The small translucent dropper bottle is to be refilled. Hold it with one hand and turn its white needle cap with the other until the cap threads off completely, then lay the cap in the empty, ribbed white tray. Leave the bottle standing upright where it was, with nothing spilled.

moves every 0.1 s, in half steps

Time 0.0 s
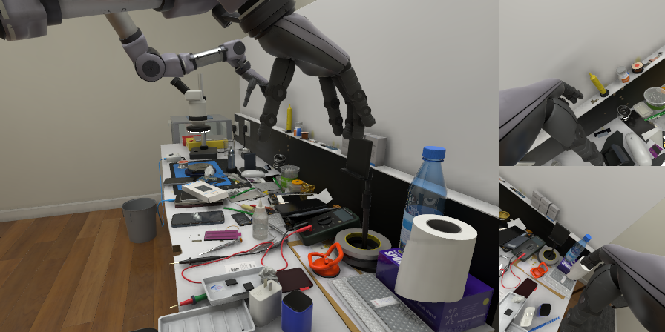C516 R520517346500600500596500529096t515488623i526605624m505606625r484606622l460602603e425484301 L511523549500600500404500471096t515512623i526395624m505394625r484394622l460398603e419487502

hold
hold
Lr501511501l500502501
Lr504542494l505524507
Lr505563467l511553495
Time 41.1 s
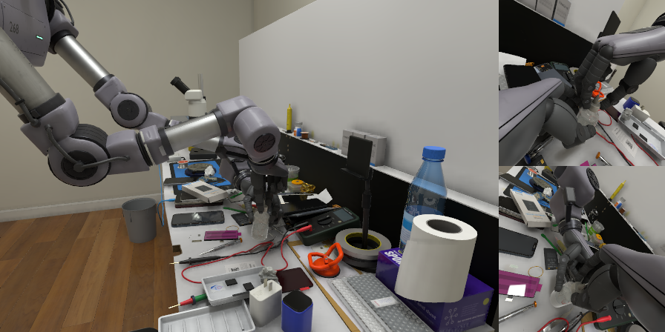C516 R510574415500600500530500595018t515526624i522560625m505558626r489540566l473538560e426533376 L508584416489550414401501514031t521475624i523428626m505431625r488457556l472460550e421521453

Rt501512497i500495498m500497497r500500497l500500498
Rt501513497i499494498
Rm500495498r500500497l500500497
R497500500500490500500i499493498r500500497 Lt502455477m500523490
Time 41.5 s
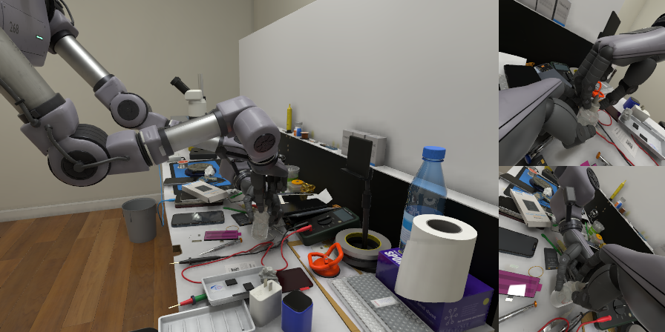C516 R509574415500600500530500595016t515528624i522560625m505559625r489540563l473538557e426533376 L508584416489550414401501514031t521475624i523428626m505431625r488457556l472460550e421521453

R496502499500472500500l500500498
R497502497500442500500t501512497r500500497l500500498
R497502497500410500500m500495498r500500497l500500498
R499502499500392500500t500513497i499492498m500495498l500500498
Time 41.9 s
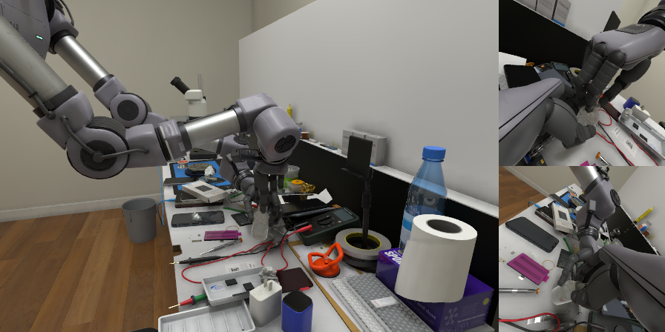C516 R509574414501600500482500598015t517529624i522560626m505557624r489540559l473538554e436529375 L508584416489550414401501514031t521476624i523428626m505432625r488457556l472460550e420521453

R499500499500388500500t499515496i499491497m500495498r500501497l500501498
R497500500500392503500t498515496i499489496l500501498
R497500500500400503500t497514496m500498499l500501498
R497500500500412500500i499487496r500501499
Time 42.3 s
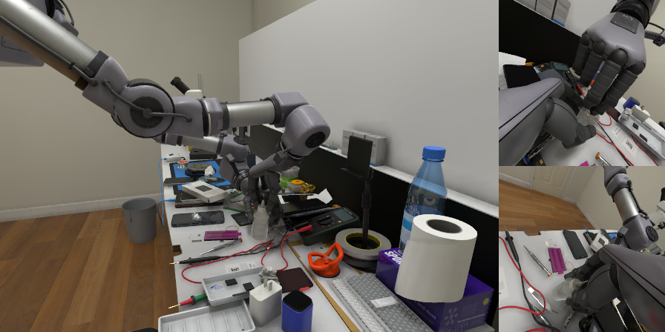C516 R510574414500600501420500560012t515530624i522562626m505553623r488541556l473539552e455512381 L508584416489550414401501514031t521476624i523429626m505432625r488457556l472460550e420521452

R496500499500432500500t499512497i499488496m500502501r500502499l500501499
R496502499499452501500t501511497m500499499
R497500494497464500500i499488496l500501499e544410527
R497500494499478499500t502512497i499486496m500496499e527438516
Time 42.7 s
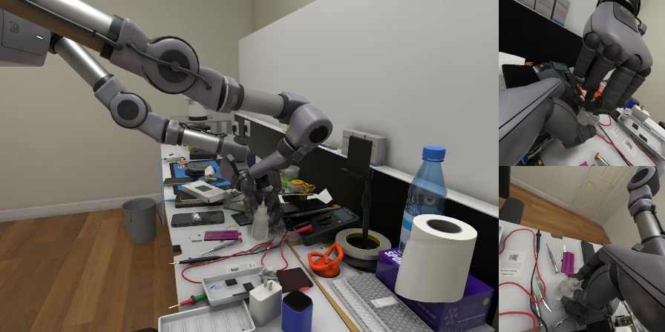C516 R509573414500600500405500531008t513533623i522560626m505552622r488543556l472540551e465494388 L508584415489550414401501514031t522476624i523429626m505432625r488457556l472460550e421521452

hold
Rt503511497
hold
Rt502508498i499490497
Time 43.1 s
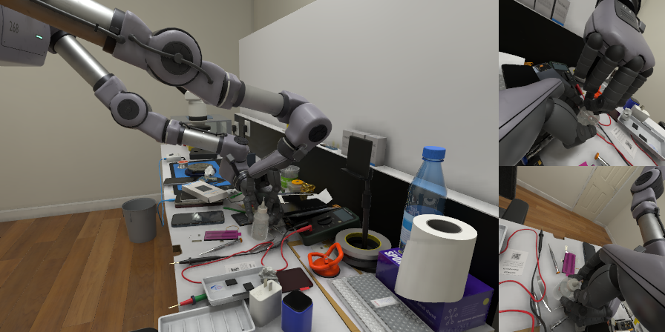C516 R509573414500600501404500529007t513533624i522559626m505550622r488543556l472540551e466491389 L508584415489550414401501514031t522476624i523429626m505432625r488457556l472460550e421521452

R499504496497504500500t501503499i500497499
R501504496497510500500t499500500i500501500m500501500e492526491
R501504496500522500500t500499500
R499506496500534500500m500502500
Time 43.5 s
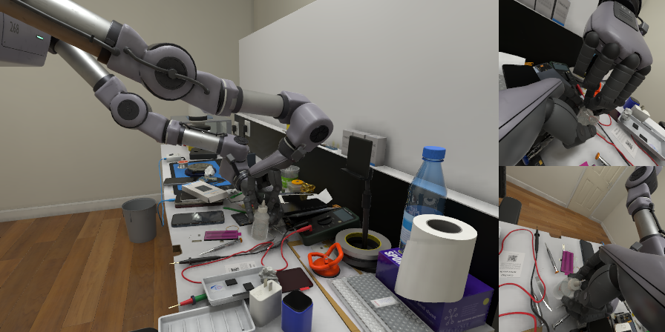C516 R510573414500600500407500536010t512532624i522563627m505550622r488543556l472540551e464497387 L509584415489550414401501514031t522476624i523429626m505432625r488457556l472460550e421521452

R496506496500540500500t501499500i500499499m500502500 Lt501454477m500521491
R497504497500558500500t501497500i500501499m500504500
R497504497500582500500t502493500i501506499m500510502r500499503l500499503
R494506497500598500500t503490500i501508498m500516502r500497506l501498505
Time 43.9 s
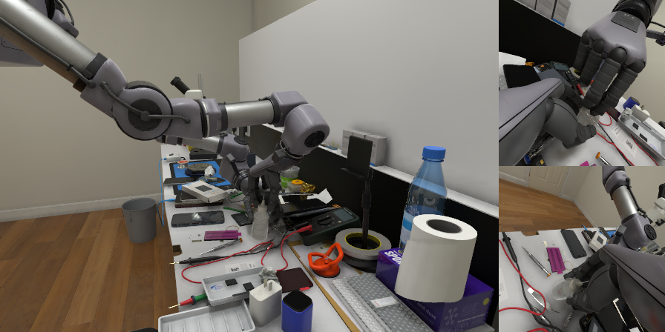C516 R510574414500600500434500575021t513526624i522566626m505558623r488542557l472539552e454513381 L508584416489550414401501514031t521476624i523429626m505432625r488457556l472460550e421521453

R496506499500606500500t502494500i501505499m500517502r500497507l501498505
R496504501501608501500t501499500i500501500m500508501r500499506l500499505
R496502501503604500500t500502501m500501501r500500504l500500504
R496502501503592500500t500503500r500500503
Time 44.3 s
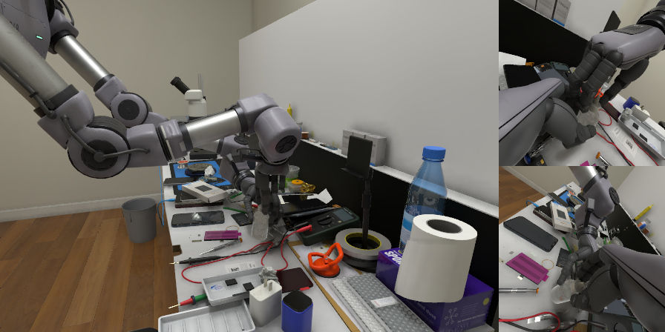C516 R510574414500600499502501600031t515523624i522569625m505569625r489540565l473538558e436529375 L508584416489550414401501514031t521476624i523429626m505432625r488457556l472460550e421521453

R494502500501574499500t500502500i500499500
R499500499501550499500
R497500500
R499500499500506500500
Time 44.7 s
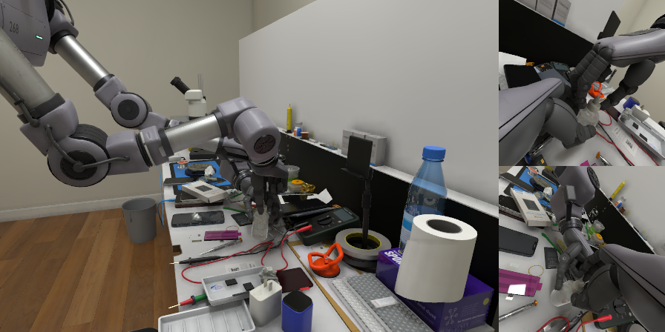C516 R510574414500600500530500595029t515525624i522569625m505569625r489540566l473538559e427533376 L508584416489550414401501514031t521476624i523429626m505432625r488457556l472460550e421521453

hold
Rt500499500
Rt500503500i500496500m500496500
Rt500504500i500495500m500495500
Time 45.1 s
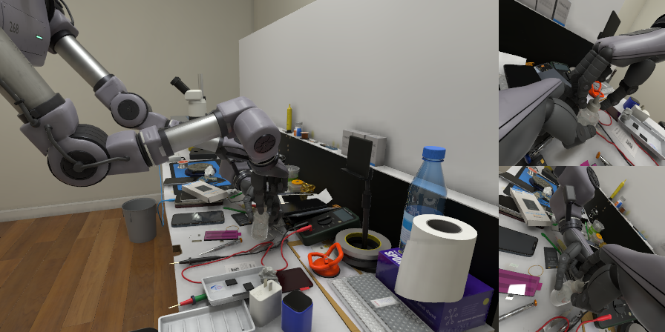C516 R510574414500600500531500595026t515526624i522567625m505567625r489540566l473538559e427533376 L508584416489550414401501514031t521476624i523429626m505432625r488457556l472460550e421521453

R496500501i500495500m500495500
Rt500501500i500495500m500495500
R497502500t500498500i500495500m500495500
Ri500495500m500495500
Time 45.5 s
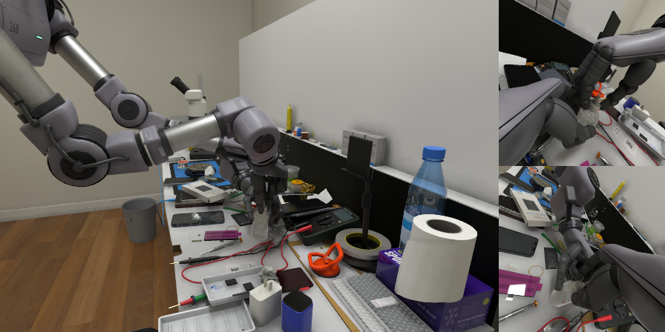C516 R510574414500600500531500595019t515526624i522561626m505560625r489540566l473538559e426533376 L508584416489550414401501514031t521476624i523429626m505432625r488457556l472460550e421521453

Rt500499500i500499500m500495500
Rm500495500
Rm500494500
Rt501505499i500497499m500498498
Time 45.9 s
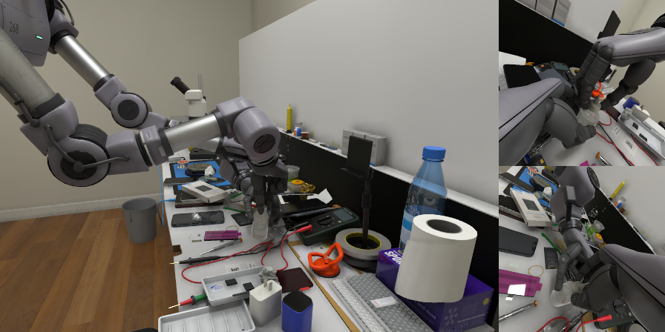C516 R510574414500600500531500595018t515525624i522560625m505556626r489540566l473538559e426533376 L508584416489550414401501514031t521476624i523429626m505432625r488457556l472460550e421521453

Rt501510498i500494498m500497497r500500498l500500498
Rt501511498r500500497
R496500499500490500500t501508498i500496499r500500497l500500497
R494500500500474500500t501509498i500495499m500495498r500500497
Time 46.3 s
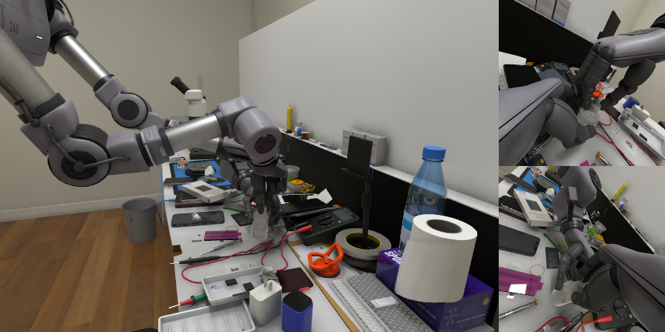C516 R509574414500600500526500597016t515527624i522560625m505557625r489540563l473538556e427532376 L508584416489550414401501514031t521476624i523429626m505432625r488457556l472460550e421521453

R494500500500446500500t501510498i499494499r500500497l500500498
R496500499500414500500i499493498r500500497l500500498
R499500499500392500500t500510498r500500497l500500498
R499500499500386503500r500501497l500501498
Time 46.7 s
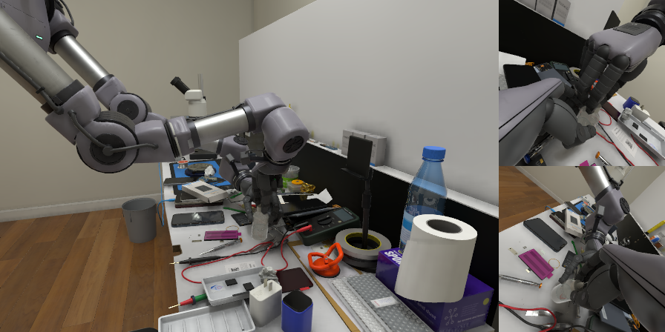C516 R509574414501600500464501593014t517528624i522561626m505553624r489540559l473538554e440526375 L508584415489550414401501514031t521476624i523429626m505432625r488457556l472460550e420521453

R497500500500388503500
R497498500500394500500t498509498i499490497m500501501r500501498l500501498 Lt503453476m500520492
R496498499500408500500i499489496r500501498
R497500497499432501500t499508498i499490496m500499499r500501499l500501498
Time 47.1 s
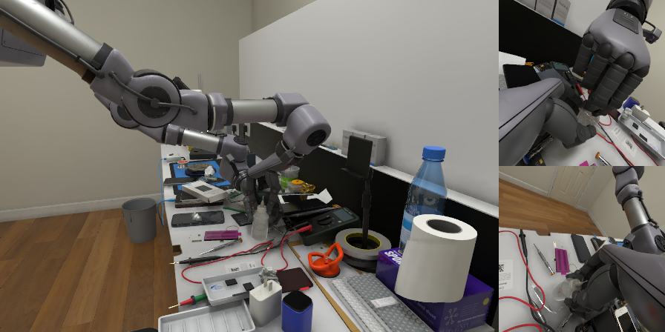C516 R509574414500600501413500549013t514529624i522561626m505553624r488542556l472539552e457508383 L508584415489550414401501514031t522476624i523429626m505432625r488457556l472460550e420521452

R497502497499454501500r500501499
R497502497499466499500t500510497i499490496m500498498
R497500497499478499500t501511497i499489497m500498499r500501500e531440517
hold
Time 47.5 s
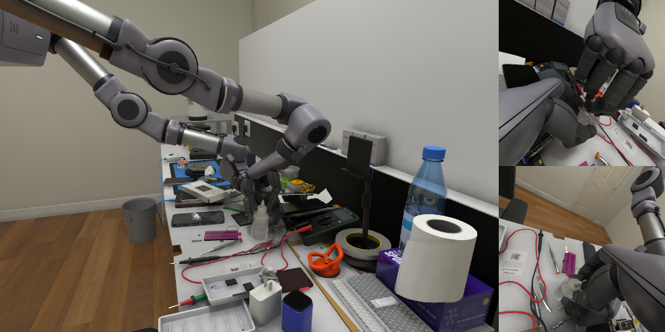C516 R509574414500600500404500529010t514530624i522561626m505550622r488543556l472540551e465495388 L508584415489550414401501514031t522476624i523429626m505432625r488457556l472460550e421521452

Ri499489496
Rt502513497i499486496m500497500
R497502500500500500500
hold
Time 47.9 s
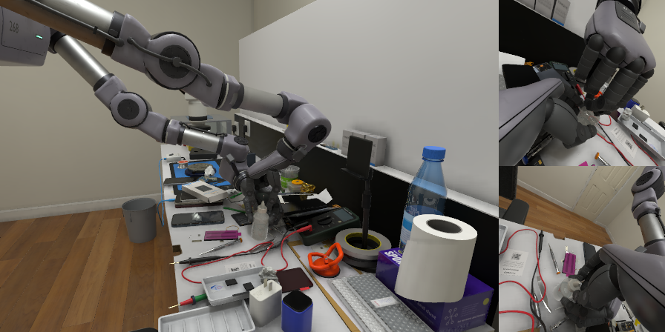C516 R509574414500600501404500528007t514531624i522559626m505547622r488543556l472540551e465492389 L508584415489550414401501514031t522476624i523429626m505432625r488457556l472460550e421521452

hold
hold
R501502496500506500500t502510497i499489496e494516494
R500504494499512499500t501504499i500495499
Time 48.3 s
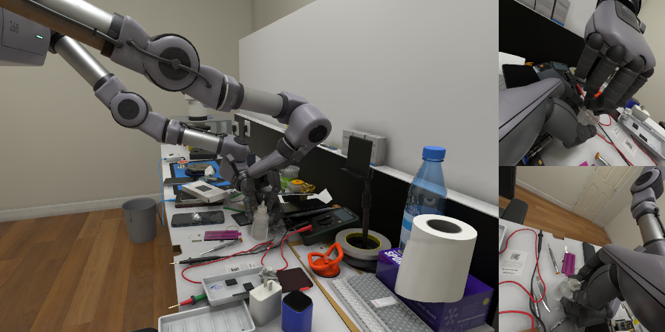C516 R509573414500600501405499530007t513531624i522560626m505547622r488543556l472540551e465493388 L508584415489550414401501514031t522476624i523429626m505432625r488457556l472460550e421521453

R500504494497530500500t500499500i500501500
R499504496497546500500m500501500
R499504496500566500500t501499500m500502500
R496506496500584500500t501499500i500500499m500502500
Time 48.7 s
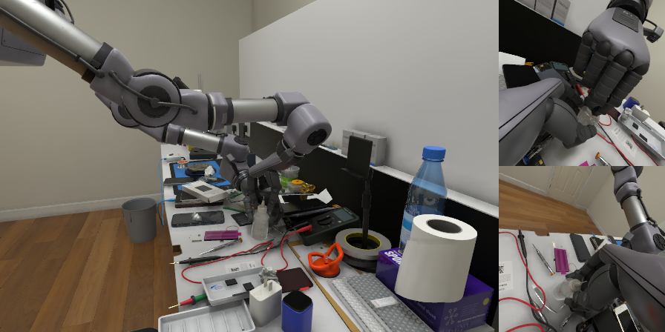C516 R510574414500600500422500562012t513529624i522562627m505549622r488543556l472540551e457508383 L508584415489550414401501514031t522476624i523429626m505432625r488457556l472460550e421521453

R494506497500598500500t501498500i500501499m500503500
R494504497500604500500t501494500i501506499m500508501r500499502l500499502
R494504497501606501500t502491500i501509499m500518502r500498506l500499504
R494504500503606500500t502494500i501506499m500519501r500497507l500498506
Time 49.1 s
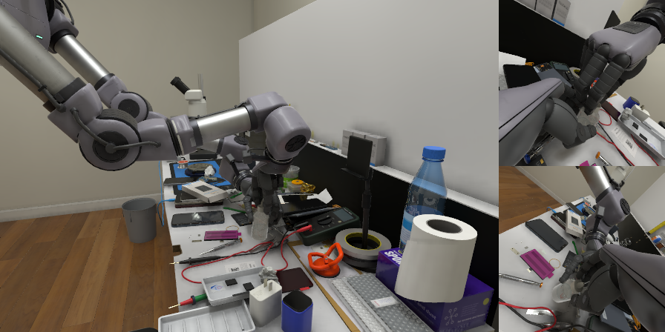C516 R509574414500600499482501598030t514521624i522569625m505563624r488541560l473539554e441525375 L508584416489550414401501514031t522476624i523429626m505432625r488457556l472460550e421520453

R496502501503596500500t501499500i500501500m500515501r500498506l500499505
R496500501503578500500t500503500m500503501r500499504l500499504
R497500500501552499500m500497501
R497500500501526499500t500503500r500500502l500500502
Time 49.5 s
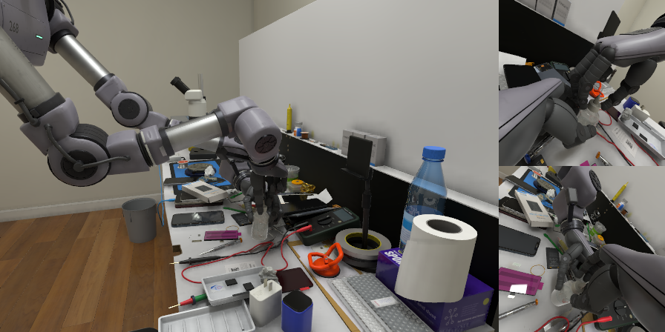C516 R509574414500600500530500595031t515523624i522569625m505570625r489540565l473537559e427532376 L508584416489550414401501514031t521476624i523429626m505432625r488457556l472460550e421520453

hold
Rt500502500
hold
Rt500502500i500496500m500497500 Lt502453475m500520493
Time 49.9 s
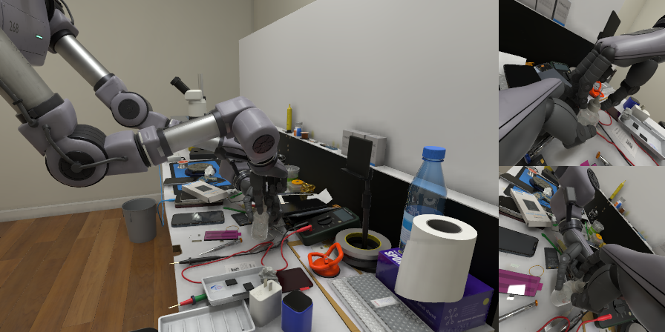C516 R509574414500600500531500595028t515525624i522568625m505569625r489540566l473538560e426533376 L508584416489550414401501514031t521476624i523429626m505432625r488457556l472460550e421520453

R497502500t500504500i499495500m500495500
Rt500504500i499494500m500495500
R496502499499500501500t500504500i499494500m500495500
Rt500501500i499494500m500495500
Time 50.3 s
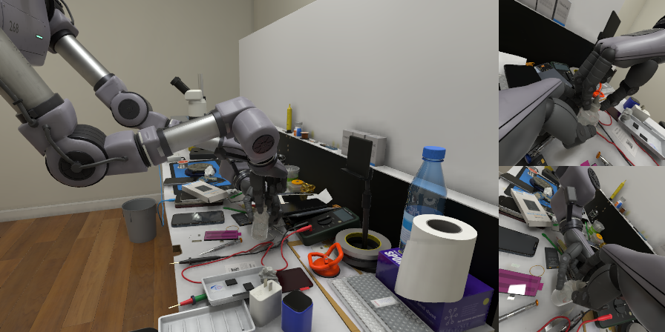C516 R509574414500600500531500595018t515529624i522562626m505562625r489540566l473538560e426533376 L508584416489550414401501514031t521476624i523429626m505432625r488457556l472460550e421520453

Rt500499500i500499500m500495500
Ri500500499m500495500
R497502500t501506499i500495499m500499499
Rt501512497i499492498m500497498r500500498l500500498
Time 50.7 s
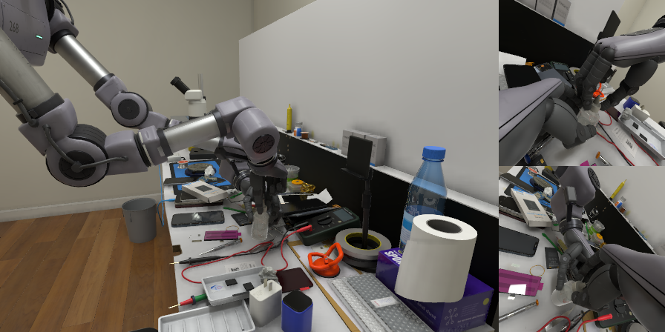C516 R509574414500600500531500595017t515528624i522560626m505560625r489540566l473538560e426533376 L508584416489550414401501514031t521476624i523429626m505432625r488457556l472460550e421521453

Rt501513497r500500497
R497500500500492500500i499492498m500495498r500500497l500500497
R497500500500476500500t501512497r500500497
R497500500500448500500i499492497r500500497l500500498
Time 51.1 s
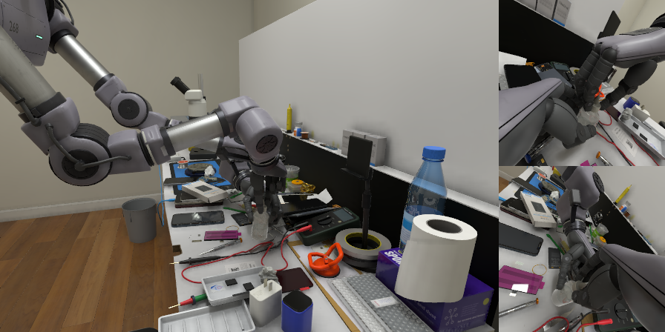C516 R509574414500600500524500597015t515529624i522560626m505559625r489540563l473538557e428532375 L508584416489550414401501514031t521476624i523429626m505432625r488457556l472460550e421521453

R499502499500416500500t501513497r500500497l500500498
R499500499500394500500i499491497r500500497l500500498
R499500499501388501500t499514496r500501497l500500498
R497500500501388501500t497511497m500497499l500501498
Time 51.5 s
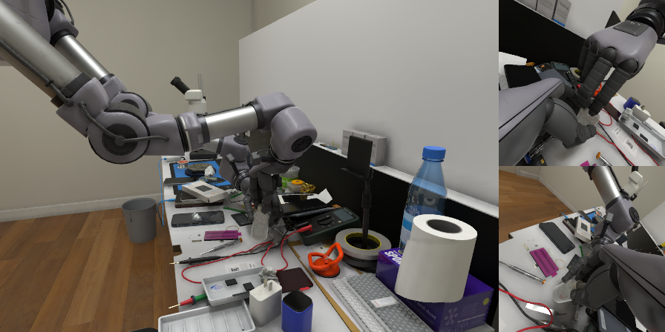C516 R509574414500600500449500586014t519530624i522561626m505559625r488541558l473538554e445523376 L508584416489550414401501513031t522476624i523429626m505432625r488457556l472460550e421521453

R499500499500394500500t496512496r500501498l500501498
R497500500500404500500t495514495i499490496m500494497r500501498l500501498
R497500500500424500500t495515496i499491497m500493497
R500500500500448500500t495513496m500491496r500502499l500501499
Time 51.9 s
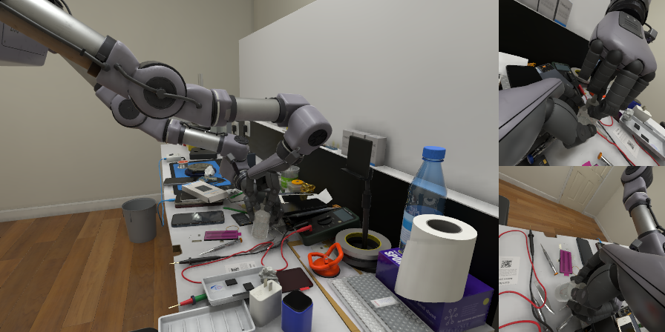C516 R509574414499600501409499541010t518533624i521555624m505561626r488542556l473539552e459505385 L509584417489550414401501513030t522475623i523428626m505432625r488457556l472460550e421521453

R499500501499464499500t495512496i500496499m500490495
R499500501499480499500
hold
hold
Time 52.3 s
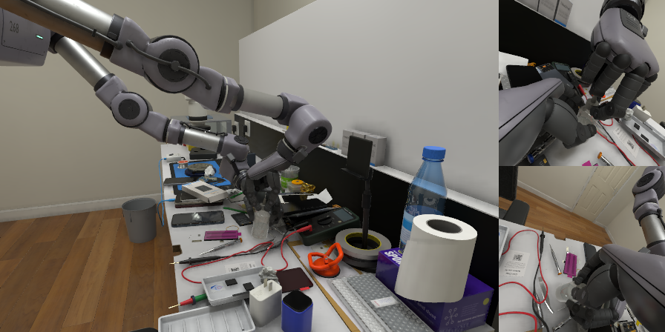C516 R509574413499600500404499529008t518534623i521553624m505561625r488543556l472540551e465494388 L509584417489550414401501513030t522475623i523428626m505432626r488457556l472460550e421521453

Rt493511496i500499499m500490495
R500500503499502499500t496506498i500499500m500494498
R501500504499506499500t500501500i500500501m500499500 Lt500454476
R501500504500516497500t501500500i500501500m500501500
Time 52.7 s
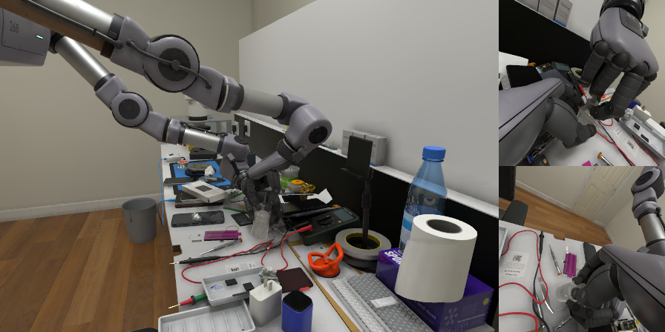C516 R509574414499600500405499531010t519533624i521554625m505562626r488543556l472540551e465494388 L509584417489550414401501513030t522475623i523428626m505431626r488457556l472460550e421521453

R501502504501534499500t500499500
R496502501500546500500t499499500i500501499m500500499
R499502501499566499500t499498500i500501500m500500499
R500502503500588497500t499495500i500505500m500504499
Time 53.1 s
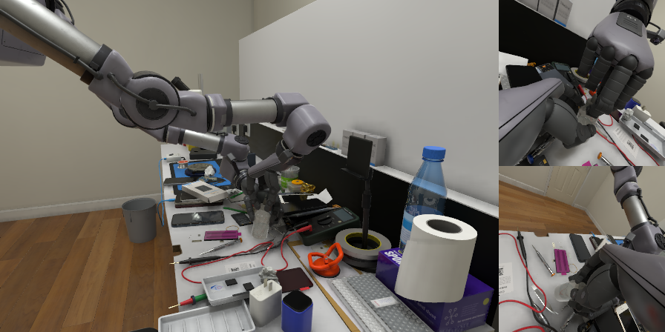C516 R509574414499600499418500557014t519531624i521556624m505563626r488543556l472540551e457509383 L509584417489550414401501513031t522475623i523428626m505431626r488457556l472460550e421520453

R499502501501604499500t498492500i501512501m500506500r500498504l500499504
R500502500501606499500t497494500i501515501m500506500r500497506l501498505
R499502499500606500500t498498501i501513501m500502500r500497507l501498505
R497502500500604500500i500503501r500499506l500499504
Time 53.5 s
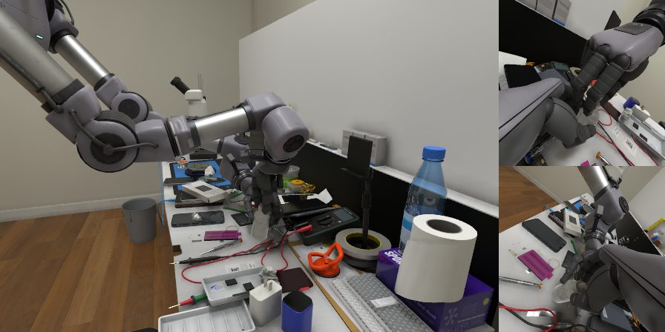C516 R509574414499600499486501599031t516524624i523572625m505569625r489540562l473537557e440526375 L508584416489550414401501514031t522475623i523428626m505431626r488457556l472460550e421520453

R496500501503592500500t499501500i500498500m500499500r500500504l500500503
R497498500501574499500
R499498499501548499500r500500501l500500501
hold
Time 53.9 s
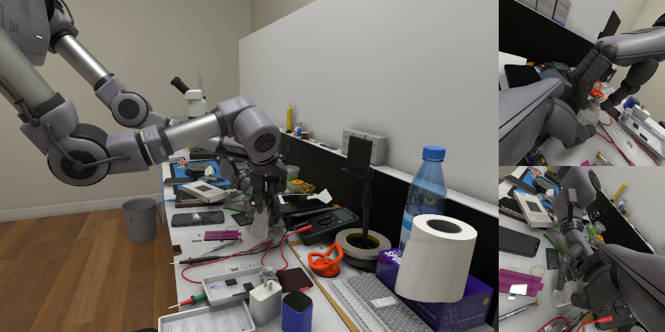C516 R509574414499600500530500595028t515525624i522569625m505569625r489540566l473538559e427532376 L508584416489550414401501514031t521475623i523428626m505431626r488457556l472460550e421520453

hold
hold
hold
R497502500t500501500i500498500m500498500
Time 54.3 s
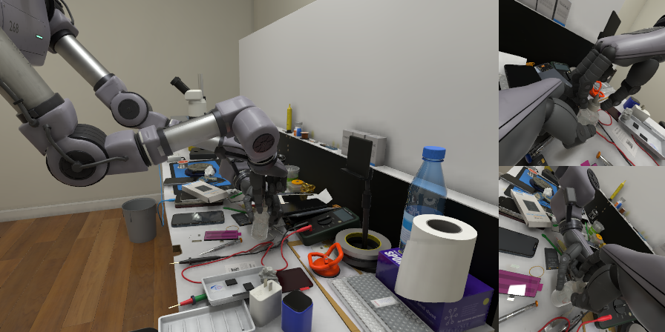C516 R509574414500600500531500595028t515525624i522569625m505569625r489540566l473537559e426533376 L508584416489550414401501514031t521475623i523428626m505431626r488457556l472460550e421521453

Rt500504500i500496500m500495500
Rm500495500
R499502501t500504500i500496500m500495500
Rt500503500i500496500m500495500
